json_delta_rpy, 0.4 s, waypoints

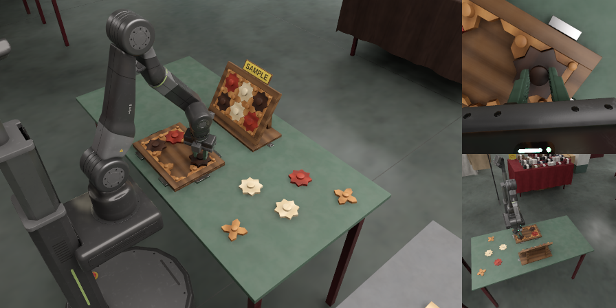R 419 0 44, 10 20 -97, 55 -83 -11, 28. Base. Camera -176 -945 1061, 46 58 -67, 79 -62 0

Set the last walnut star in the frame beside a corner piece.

{"arm": {"position": {"x": -0.8, "y": 1.1, "z": -3.7}, "rotation": {"roll": -3.5, "pitch": -3.1, "yaw": 0.1}, "grip": 0.00}}
